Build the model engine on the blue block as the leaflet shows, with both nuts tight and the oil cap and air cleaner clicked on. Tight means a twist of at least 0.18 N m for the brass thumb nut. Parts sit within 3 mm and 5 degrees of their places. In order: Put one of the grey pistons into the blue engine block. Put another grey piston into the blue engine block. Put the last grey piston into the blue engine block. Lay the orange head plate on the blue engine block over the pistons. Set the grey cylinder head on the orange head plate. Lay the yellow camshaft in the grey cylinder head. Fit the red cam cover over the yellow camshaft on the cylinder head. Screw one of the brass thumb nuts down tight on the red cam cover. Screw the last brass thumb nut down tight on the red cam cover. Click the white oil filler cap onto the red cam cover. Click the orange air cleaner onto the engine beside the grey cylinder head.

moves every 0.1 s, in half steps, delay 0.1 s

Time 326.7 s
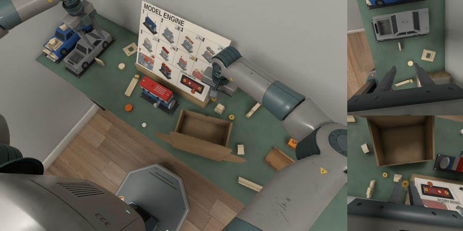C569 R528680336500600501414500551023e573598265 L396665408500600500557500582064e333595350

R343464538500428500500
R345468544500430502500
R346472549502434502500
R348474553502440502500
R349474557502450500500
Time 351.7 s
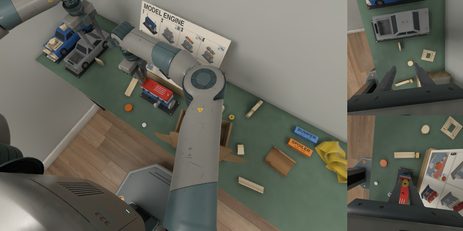C569 R452678362500600499562500579023e511599302 L396665408500600500557500582064e333596350

R498498500502640500500
R498498500502640500500
R498498500502640500500
R500498500502640500500
R500498500502640500500
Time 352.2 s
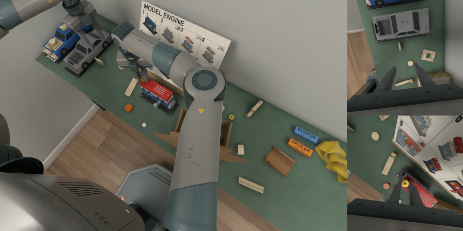C569 R452678362500600499599500484023e511600302 L396665408500600500557500582064e333595350

R500498500500640498500
R500498500500640498500
R500498500500640498500
R500498498500640498500
R500498498500640498500
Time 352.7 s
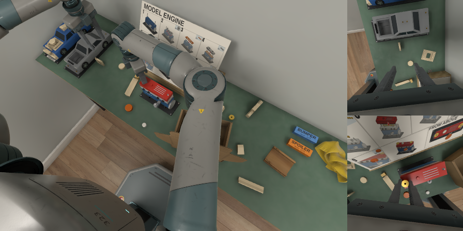C569 R451678362500600500534500406023e511600302 L396665408500600500557500582064e333595350

R502498498500620500500
R502498498500576500500
hold
hold
hold
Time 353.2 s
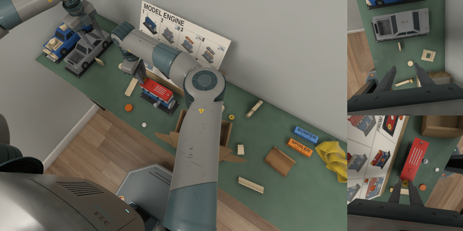C569 R451678363500600500461500408023e511601302 L396665408500600500557500582064e333595350

hold
R500498496500452500511
R500498496500406500500
R500498496500372500500
R500496496500364500500
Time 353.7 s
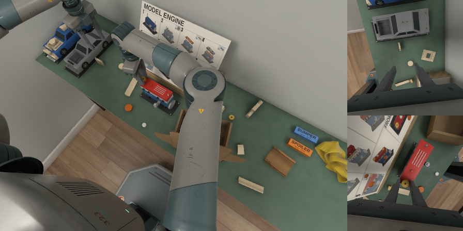C569 R451678363500600500483500401034e511601302 L396665408500600500557500582064e333595350

R500496496502362500500
R500496496502360500500
R500498498500360500500
R500498498500362500500
R500498498500420500500
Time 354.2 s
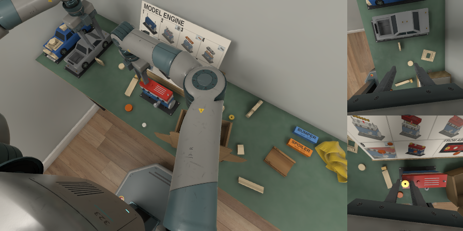C569 R451678363500600500577500436034e511600302 L396665408500600500557500582064e333595350

R502498496500510500500
R502498496500588500483
R500498496500626500500
R498498498502638500500
R498498498502640500500
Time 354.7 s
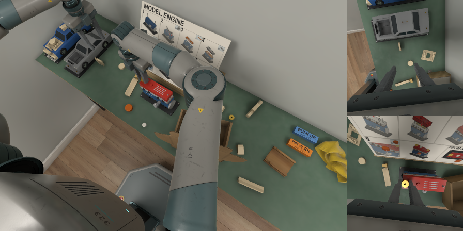C569 R452678362500600499572499431024e511600302 L396665408500600500557500582064e333595350

R500498498502640500500
R500498498500640500490
R500498498500626500500
R500498496500458500500
R500498496500414500490
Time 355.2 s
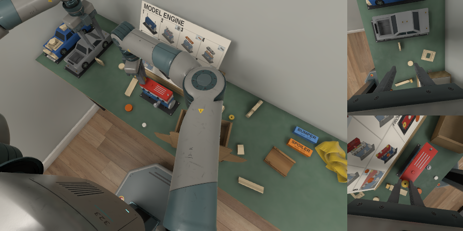C569 R451678362500600500478500403026e511600302 L396665408500600500557500582064e333595350

R502498496
hold
hold
R500498498502514500490
R500498498502526500490
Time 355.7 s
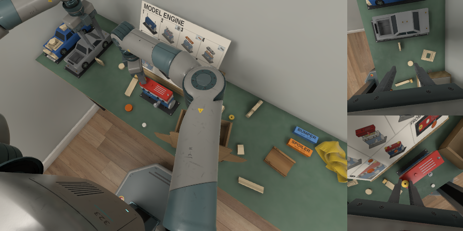C569 R451678362500600500515499401023e511600302 L396665408500600500557500582064e333595350

R500498496500526500500
R500498496500518500500
hold
hold
hold
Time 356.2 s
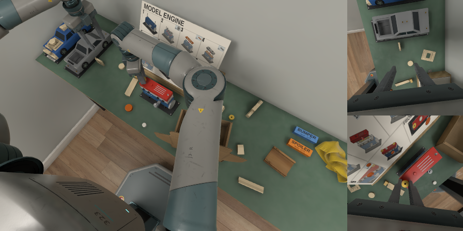C569 R452678362500600500503500400023e511600302 L396665408500600500557500582064e333595350

hold
hold
R500498496500504500515
hold
hold
hold
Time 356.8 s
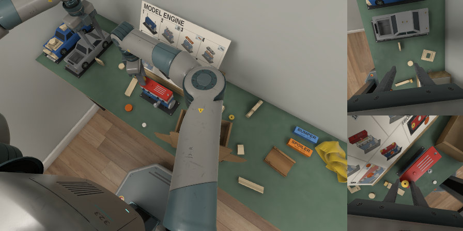C569 R451678362500600500502500400038e511600302 L396665408500600500557500582064e333595350

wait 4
R502496496
hold
hold
R515482491500488500500
R532466483500476500500
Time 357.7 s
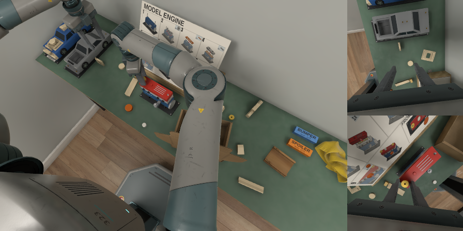C569 R452678362500600500501500400038e511600302 L396665408500600500557500582064e333595350

R568458469500454500500
R599462456500434500506
R624474446500414500500
R632486443500400502500
R630498443498392500500
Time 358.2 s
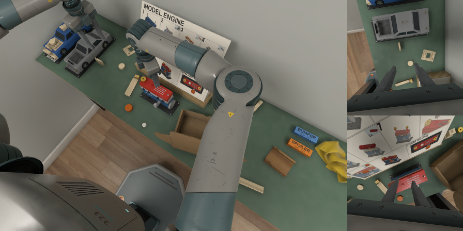C569 R470671355501600501545500411044e528595297 L396665408500600500557500582064e333595350

R624504446498388500500
R616510450498388500500
R614514451498388500500
R611518453498386500500
R609518455500386500500
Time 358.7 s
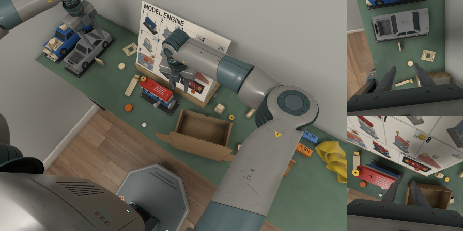C569 R497673344500600500597500474044e553595284 L396665408500600500557500582064e333595350

R607520455500386500500
R607520455500388500500
R609522455500388500500
R613522457500388500500
R617524456500386498500e555504431
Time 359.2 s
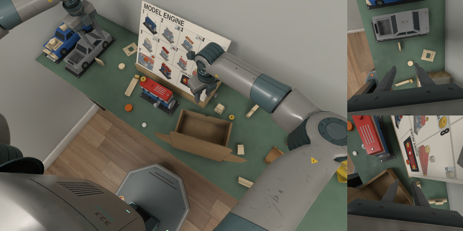C569 R521678335500600500582500557044e570597269 L396665408500600500557500582064e333595350

R623528456500388498500e551504431
R627534455500392500500e547510430
R625544457498398500500e541516434
R606556463498414500500
R579562472500432500500
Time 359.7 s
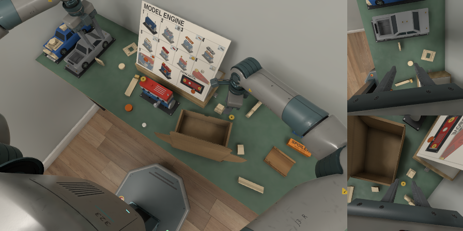C569 R548686326500600500515500599044e582598252 L396665408500600500557500582064e333595350

R548560481500452498500
R527548491502468498500
R511530495
R502512496
hold
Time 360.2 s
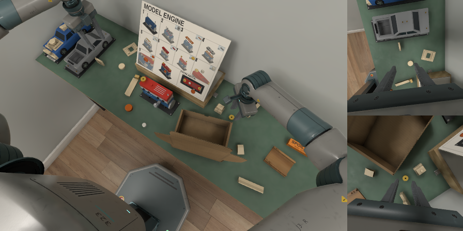C569 R556697324500600500485500599044e584604246 L396665408500600500557500582064e333595350

hold
hold
R500520498
R500544500
R500564498
R500568498
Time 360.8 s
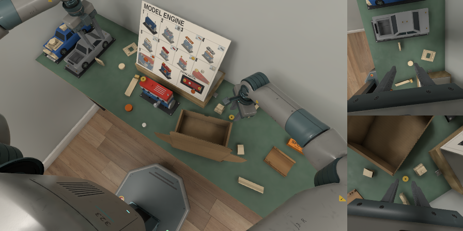C569 R556700323500600500485500599044e584606247 L396665408500600500557500582064e333595350

R500554498500500500500
R500538498
R498518498
hold
hold
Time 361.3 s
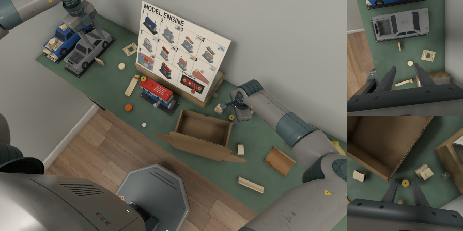C569 R556711324500600500485500599044e582613248 L396665408500600500557500582064e333595350

hold
R500498498500500500460
R500498498500500500460
R500498498500500500460
hold
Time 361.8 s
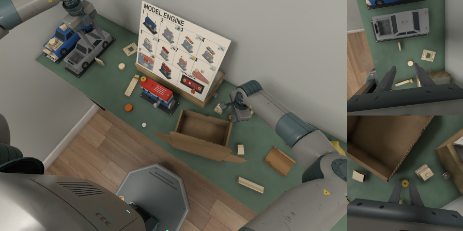C569 R556711324500600500485500599023e582613248 L396665408500600500557500582064e333595350

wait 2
R498474498
R494444499500496500500
R478410504500480500500
R455392507500460500500
R424394514500438500500e486440539
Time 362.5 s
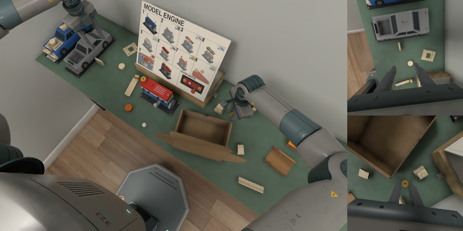C569 R554701324500600500479500598023e583609248 L396665408500600500557500582064e333595350

R395408521500422500500
R373430527498410502500
R362448528498402502500
R356460530498396502500
R356464530500394500500
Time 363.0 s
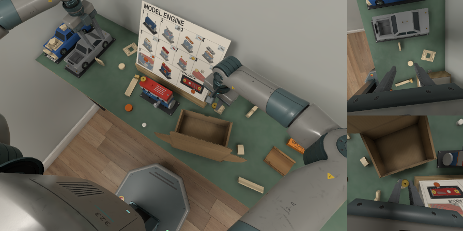C569 R529684330500600500425500566023e577598259 L396665408500600500557500582064e333595350

R356460531502396500500
R360456532502398502500
R364452532500406502500
R370452533500414502500e410474577
R383462528500432500500
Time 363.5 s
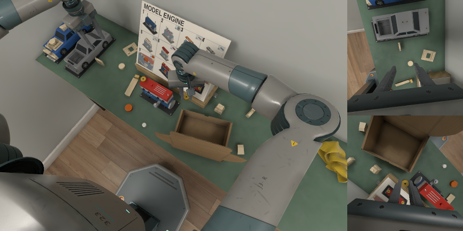C569 R498675338500600500400500494023e561594278 L396665408500600500557500582064e333595350

R403478524502448500500
R432502515502466500500
R461516508502480502500
R484516502500490502500
R496508498
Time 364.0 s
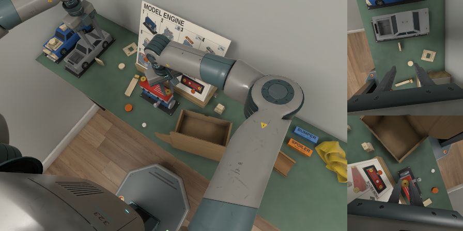C569 R480674342500600500407500463023e546592288 L395665408500600500557500582064e333595350

hold
hold
hold
R500500498
R500506498502500498500
R500510498
